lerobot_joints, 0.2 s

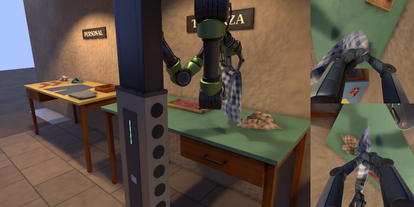R joints -36 5 146 -46 -103 -144, 436 -95 1193, 34 1 -94, -84 46 -30, 0, tips 0 -7 146, 12 5 147, -12 6 147. L joints -20 25 119 -27 -96 -156, 596 96 1194, 21 1 -98, 93 30 20, 0, tips 0 9 146, 12 -4 146, -12 -3 147. Torso joints 730. Base. Camera -635 -842 1355, 56 79 -26, 81 -59 -4
{"right_j1.pos": -35.7, "right_j2.pos": 5.0, "right_j3.pos": 146.0, "right_j4.pos": -46.0, "right_j5.pos": -103.3, "right_j6.pos": -144.3, "right_grip.pos": 0, "right_thumb_x.pos": 0.0, "right_thumb_y.pos": -7.4, "right_thumb_z.pos": 146.1, "right_index_x.pos": 11.5, "right_index_y.pos": 5.5, "right_index_z.pos": 146.6, "right_middle_x.pos": -11.5, "right_middle_y.pos": 6.4, "right_middle_z.pos": 147.1, "left_j1.pos": -20.1, "left_j2.pos": 24.7, "left_j3.pos": 118.5, "left_j4.pos": -26.8, "left_j5.pos": -96.1, "left_j6.pos": -156.0, "left_grip.pos": 0, "left_thumb_x.pos": 0.0, "left_thumb_y.pos": 9.2, "left_thumb_z.pos": 145.6, "left_index_x.pos": 11.5, "left_index_y.pos": -3.9, "left_index_z.pos": 146.1, "left_middle_x.pos": -11.5, "left_middle_y.pos": -3.1, "left_middle_z.pos": 147.2, "t1.pos": 729.8, "forward.pos": 0.0, "left.pos": 0.0, "turn_left.pos": 0.0}

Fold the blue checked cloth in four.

{"right_j1.pos": -35.6, "right_j2.pos": 5.0, "right_j3.pos": 146.0, "right_j4.pos": -46.0, "right_j5.pos": -103.2, "right_j6.pos": -144.3, "right_grip.pos": 0, "right_thumb_x.pos": 0.0, "right_thumb_y.pos": 15.0, "right_thumb_z.pos": 133.9, "right_index_x.pos": 11.5, "right_index_y.pos": -10.0, "right_index_z.pos": 138.7, "right_middle_x.pos": -11.5, "right_middle_y.pos": -10.6, "right_middle_z.pos": 138.7, "left_j1.pos": -20.0, "left_j2.pos": 24.7, "left_j3.pos": 118.4, "left_j4.pos": -26.8, "left_j5.pos": -96.1, "left_j6.pos": -156.0, "left_grip.pos": 0, "left_thumb_x.pos": 0.0, "left_thumb_y.pos": -11.5, "left_thumb_z.pos": 134.7, "left_index_x.pos": 11.5, "left_index_y.pos": 10.6, "left_index_z.pos": 138.8, "left_middle_x.pos": -11.5, "left_middle_y.pos": 13.7, "left_middle_z.pos": 138.6, "t1.pos": 729.8, "forward.pos": -12.8, "left.pos": 47.6, "turn_left.pos": -4.3}
